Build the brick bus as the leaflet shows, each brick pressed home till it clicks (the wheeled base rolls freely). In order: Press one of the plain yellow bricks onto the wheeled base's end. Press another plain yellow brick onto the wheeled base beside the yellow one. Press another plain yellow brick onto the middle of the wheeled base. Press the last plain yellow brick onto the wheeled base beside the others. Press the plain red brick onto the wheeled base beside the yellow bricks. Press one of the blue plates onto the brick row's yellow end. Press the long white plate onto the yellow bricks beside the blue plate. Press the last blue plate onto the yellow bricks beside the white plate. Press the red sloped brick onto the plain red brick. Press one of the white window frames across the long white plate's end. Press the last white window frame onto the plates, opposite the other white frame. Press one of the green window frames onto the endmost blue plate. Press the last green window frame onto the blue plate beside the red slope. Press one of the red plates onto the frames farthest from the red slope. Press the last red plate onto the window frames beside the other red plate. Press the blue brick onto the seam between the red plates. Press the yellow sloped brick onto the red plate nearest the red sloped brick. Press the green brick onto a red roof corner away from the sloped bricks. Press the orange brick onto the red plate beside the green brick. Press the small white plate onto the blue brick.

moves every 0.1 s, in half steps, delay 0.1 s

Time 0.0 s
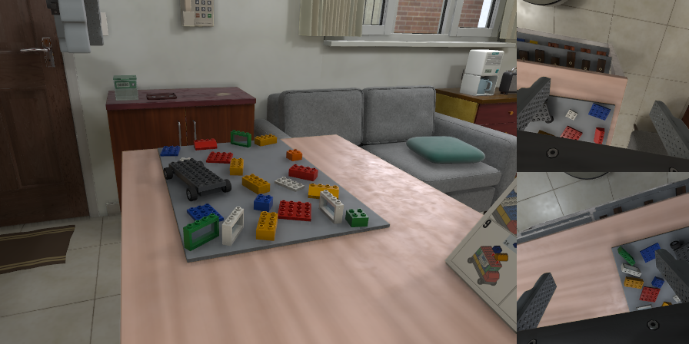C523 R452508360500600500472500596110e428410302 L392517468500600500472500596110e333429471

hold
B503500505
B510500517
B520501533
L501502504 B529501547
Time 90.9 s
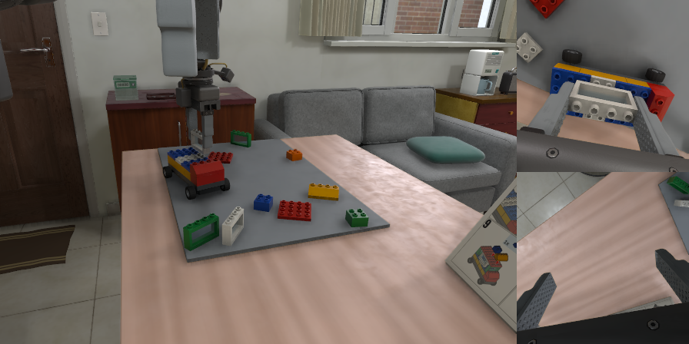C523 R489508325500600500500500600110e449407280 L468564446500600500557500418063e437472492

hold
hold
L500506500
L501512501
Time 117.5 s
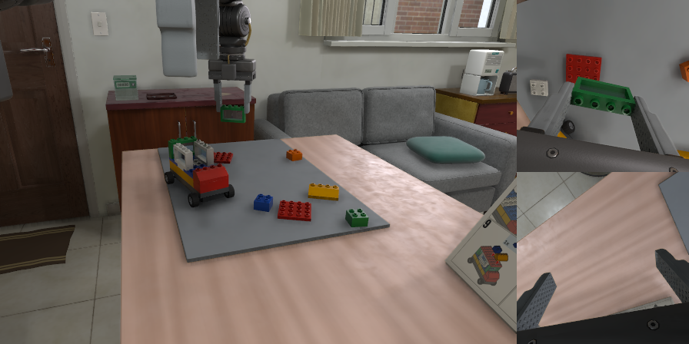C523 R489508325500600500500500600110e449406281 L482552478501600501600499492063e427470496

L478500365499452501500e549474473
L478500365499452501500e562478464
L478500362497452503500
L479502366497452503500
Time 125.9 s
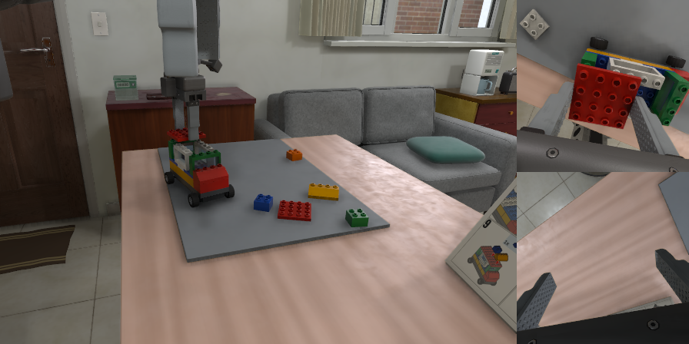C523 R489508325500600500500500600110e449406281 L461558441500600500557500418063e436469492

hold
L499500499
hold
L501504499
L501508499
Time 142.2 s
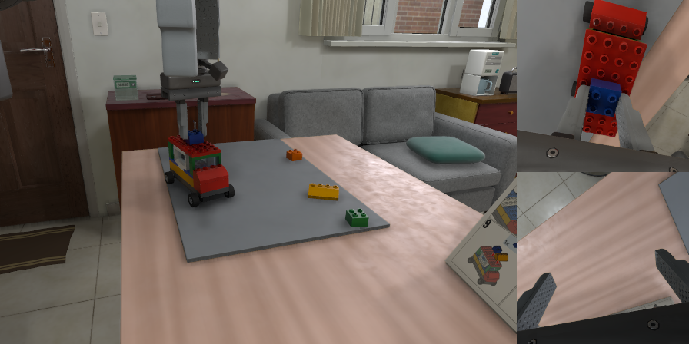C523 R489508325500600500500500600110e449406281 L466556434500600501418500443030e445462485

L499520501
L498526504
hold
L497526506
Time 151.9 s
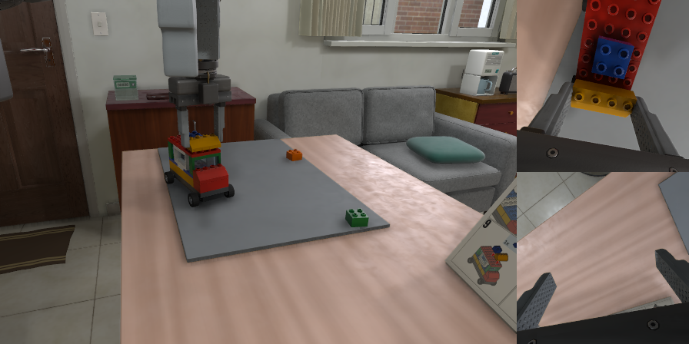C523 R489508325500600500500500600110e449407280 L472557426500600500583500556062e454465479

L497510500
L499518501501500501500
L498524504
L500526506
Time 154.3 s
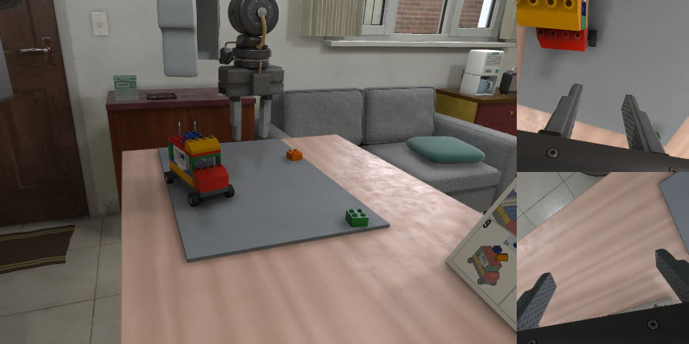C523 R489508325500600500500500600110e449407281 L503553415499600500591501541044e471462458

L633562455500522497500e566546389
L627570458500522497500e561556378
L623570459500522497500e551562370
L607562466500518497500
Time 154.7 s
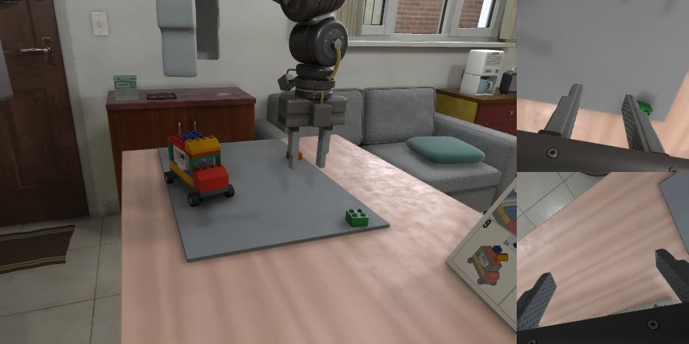C523 R489508325500600500500500600110e449407281 L530565407499600500597501526044e484472433

L589552472500514497500
L563536480500510497500
L539524486500508497500e506556421
L519512494e502538455
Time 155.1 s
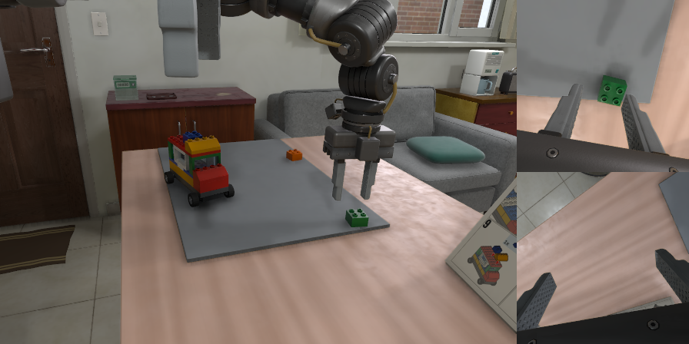C523 R489508325500600500500500600110e449406281 L547575401499600499599501516044e487485411

L507506499e499514484
hold
hold
hold
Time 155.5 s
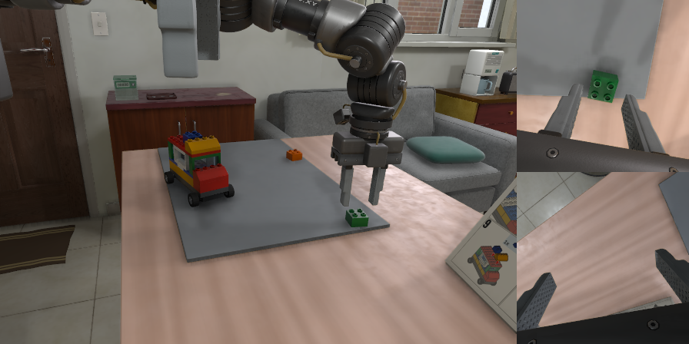C523 R489508325500600500500500600110e449406281 L548576401500600500599500516044e487487409

L499520499
L499538499
L499540499
L500524500501500499475
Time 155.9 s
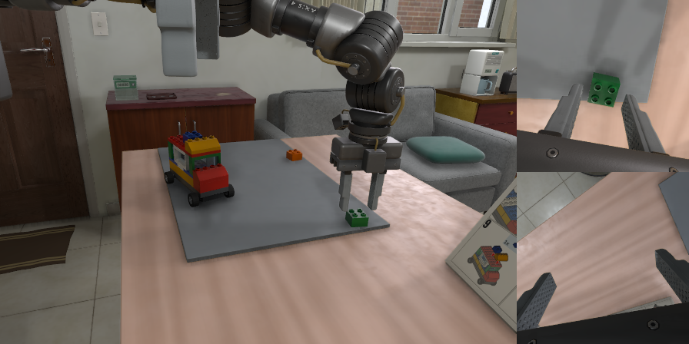C523 R489508325500600500500500600110e449406281 L548580400500600500599500516044e487492407

L500512500
hold
L500500500
L500498500
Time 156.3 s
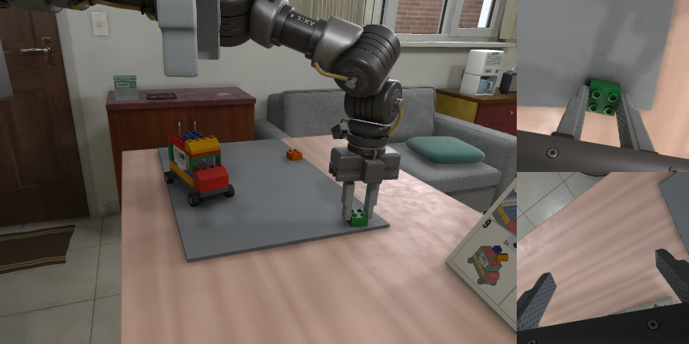C523 R489508325500600500500500600110e449406281 L548583401501600500599499516030e487493407

L494490503
L487476507499498501500
L468450516499496501500
L447426525501492501500
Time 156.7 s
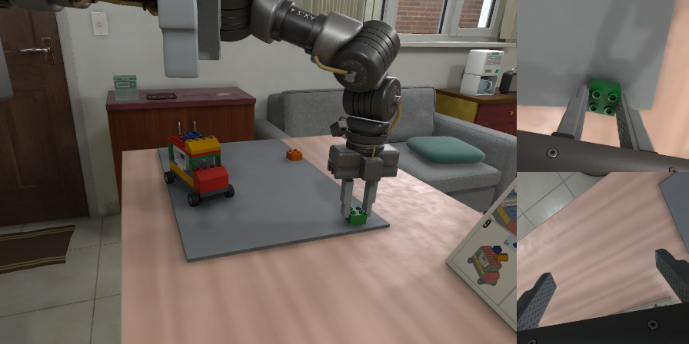C523 R489508325500600500500500600110e449406280 L546580401500600500599500517030e487487415

L425402534500490500500
L406390543500488500500
L393394550499486501500e447406631
L383414554500484503500e438414615
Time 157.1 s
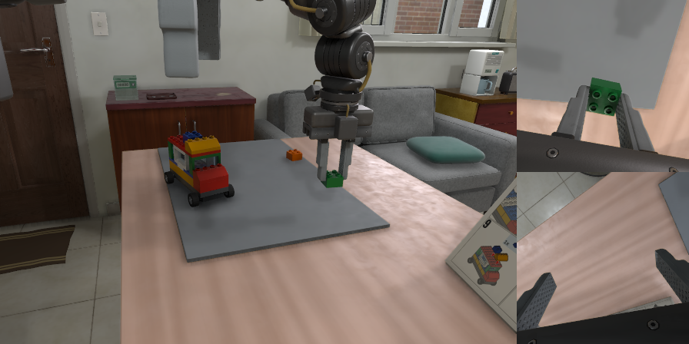C523 R489508325500600500500500600110e449407280 L530560409501600500597499524030e480468443

L376440555500482503500e431436611
L376466555500482503500e430454598
L378486556498482504500e430474589
L378496556500484503500e429492588
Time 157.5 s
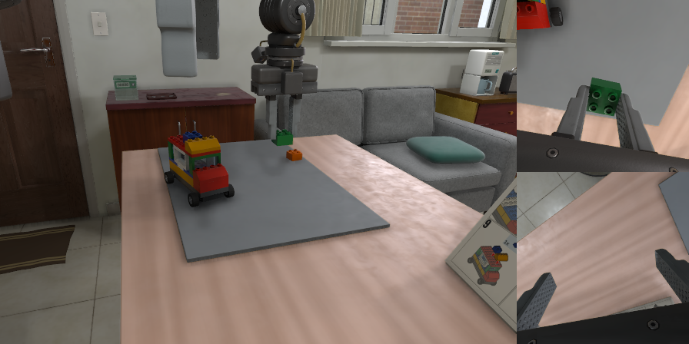C523 R489508325500600500500500600110e449407280 L503549421501600500593499537030e465458464

L378500556500484503500e426504585
L379500555500482503500e422508581
L378502556500482503500e417512575
L379502555500482503500
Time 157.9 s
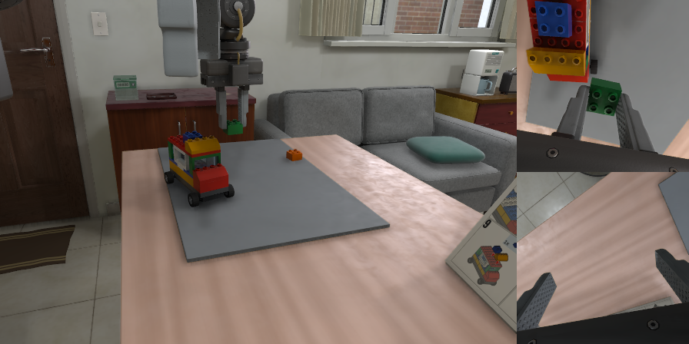C523 R489508325500600500500500600110e449406280 L478549432501600500588499547030e449459481

L391502550500484503500
L405502542500486503500
L431508531501490501500
L451516521500494503500e463500516
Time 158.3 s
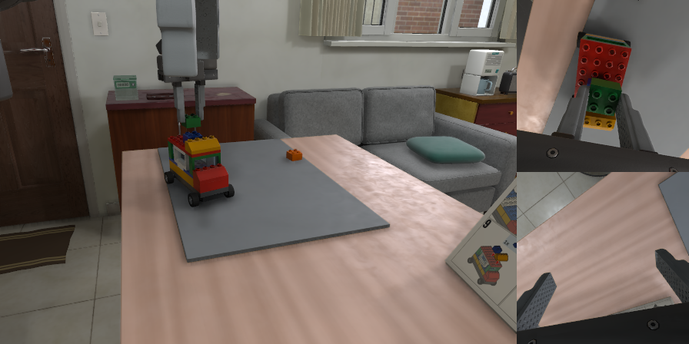C523 R489508325500600500500500600110e449406280 L459549441501600500583499555030e433464492

L473524512e483492505
L490526504501498501500
L497520500
hold
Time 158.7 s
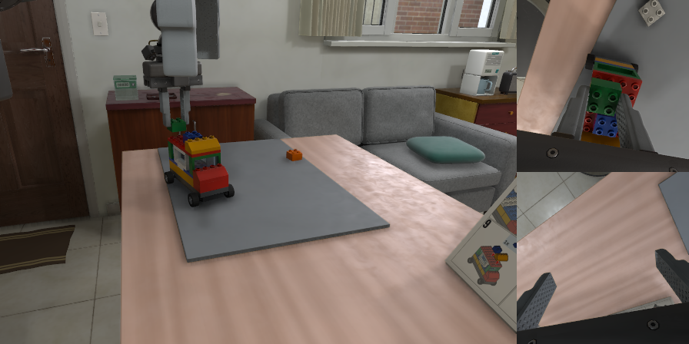C523 R489508325500600500500500600110e449406280 L456554442500600500582500557030e432464493

hold
hold
hold
L501506501
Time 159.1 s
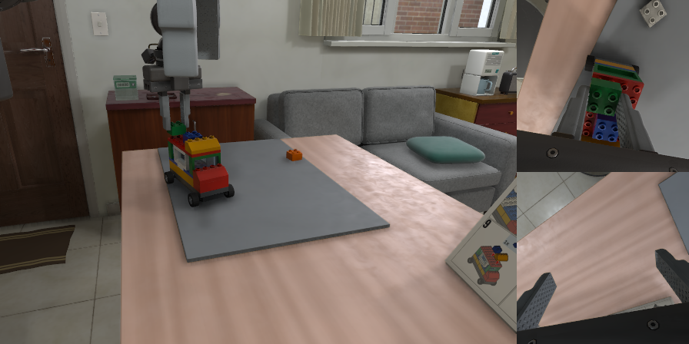C523 R489508325500600500500500600110e449406281 L456554442500600500582500557030e432464493

L501512501
L501512501
L500506500
L497504497
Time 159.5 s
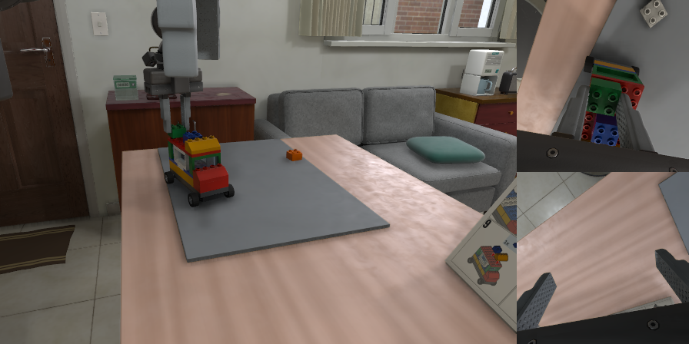C523 R489508325500600500500500600110e449406281 L456556443500600500582500557030e432465493

L497504497
L499508499
L499514501499500501500
L498520504
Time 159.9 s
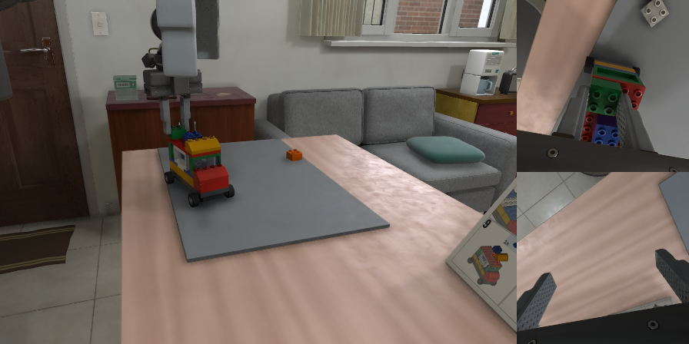C523 R489508325500600500500500600110e449406281 L456556442500600500582500557030e432466493

L497524506
L497526506
hold
hold
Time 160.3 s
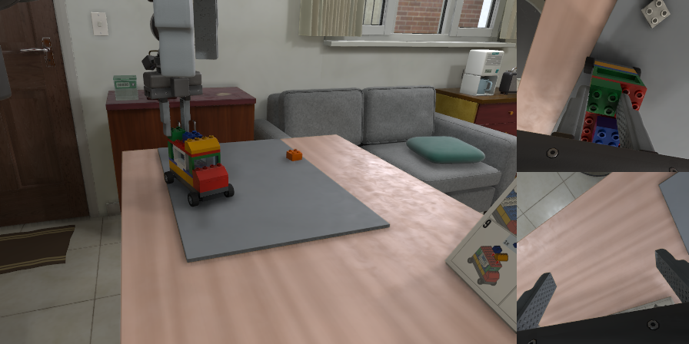C523 R489508324500600500500500600110e449406281 L456557442500600500582500557030e432466493

hold
hold
hold
hold
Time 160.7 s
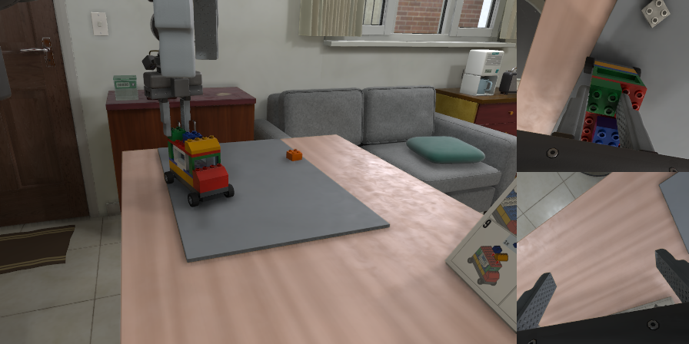C523 R489508324500600500500500600110e449406281 L456557442500600500582500557030e432466493

hold
hold
hold
L499508501
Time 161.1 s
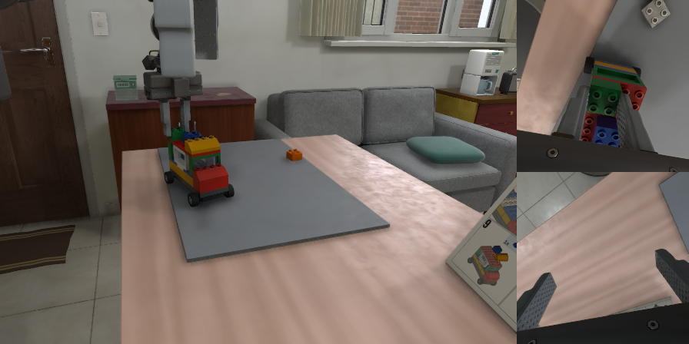C523 R489508324500600500500500600110e449406281 L456557442500600500582500557030e432466493

L500502500500500500514
hold
L501500499
hold
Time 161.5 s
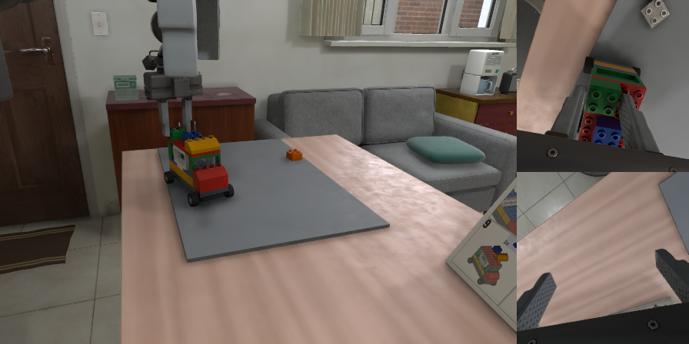C523 R489508325500600500500500600110e449406281 L456558443500600500582500557044e433466493

L499496499
L499488499
L501476501
L511464506
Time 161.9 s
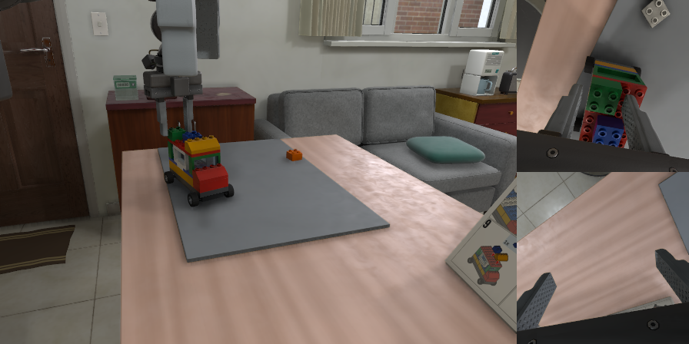C523 R489508325500600500500500600110e449406281 L456555442500600500582500557044e432465493

L521460513
L543474526500502500500
L565490541e499494499
L589504554500504500500e513498493
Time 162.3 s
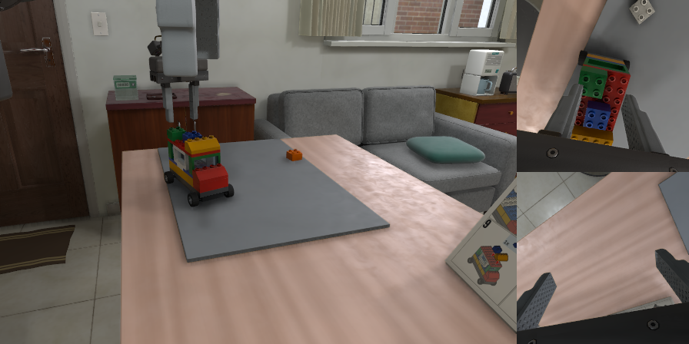C523 R489508325500600500500500600110e449406280 L464549447500600500583500556044e430463493

L608512566500504500500e526496487
L616524572500506500500
L622536575501506499500
L623550574501506499500
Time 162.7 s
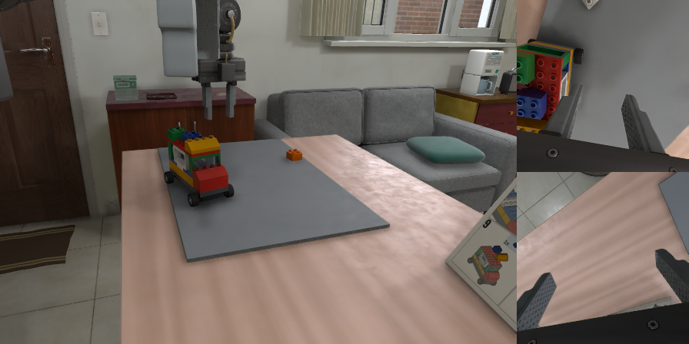C523 R489508325500600500500500600110e449407280 L484553460499600499585501553044e438463490

L623564574501504499500e578536458
L622570575501504499500e587560449
L616572572501506499500e590568438
L600564560e586568431
